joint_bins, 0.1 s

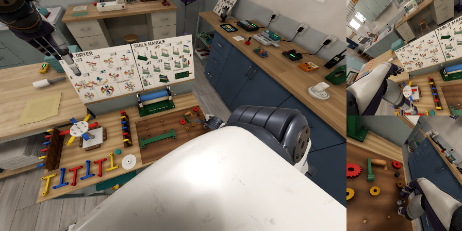R joints -39 29 12 107 -4 -51 67, 272 -483 30, 0 0 -100, 64 -77 0, 28, tips 15 25 124, 24 68 125, 7 68 125, -10 41 66, -22 40 59. L joints 105 18 -78 94 69 -96 73, 563 -5 568, 0 0 -100, -100 0 0, 96, tips 15 12 123, 21 -106 124, 4 -106 125, -13 -107 122, -28 -104 102. Torso joints 911. Base. Head -39 57. Camera 105 -44 783, 42 -34 -84, -63 -78 0

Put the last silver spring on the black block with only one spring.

129 128 128 127 128 129 128 75 128 128 128 128 128 128 128 128 128 128 128 128 128 128 128 128 128 128 128 128 128 128 255 128 128 128 128 128 128 128 128 128 128 128 128 128 128 128 128 128 128 128 128 128
